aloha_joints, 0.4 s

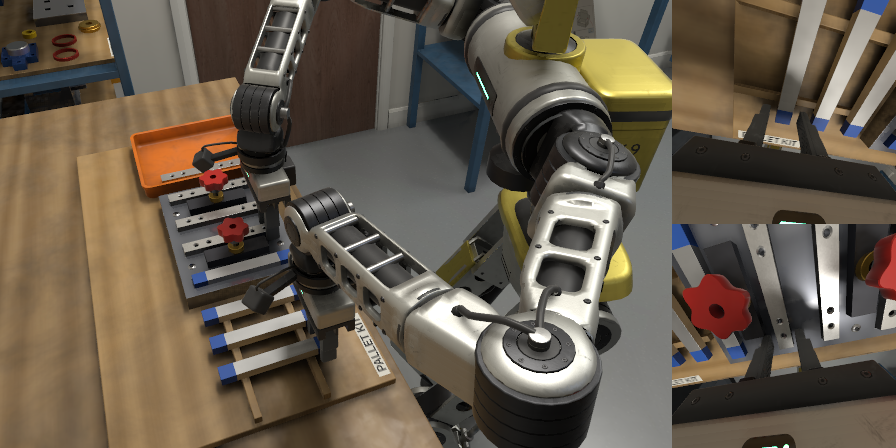R joints 109 3 -117 87 -68 67 54, 425 31 902, 0 0 -100, 34 -94 0, 31. L joints 100 66 -107 127 -91 82 80, 343 250 892, -1 0 -100, 34 -94 0, 38. Torso joints 372. Base. Camera 340 728 1520, -2 -75 -67, -100 3 0
[1.738, 1.160, -1.860, 2.219, -1.595, 1.425, 1.395, 0.35, 1.911, 0.058, -2.043, 1.519, -1.178, 1.164, 0.948, 0.28, 0.372, 0.000, 0.000, 0.000]

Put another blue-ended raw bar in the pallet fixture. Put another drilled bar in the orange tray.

[1.738, 1.161, -1.860, 2.219, -1.595, 1.426, 1.395, 0.00, 1.911, 0.058, -2.043, 1.519, -1.178, 1.164, 0.949, 0.00, 0.372, 0.000, 0.000, 0.000]
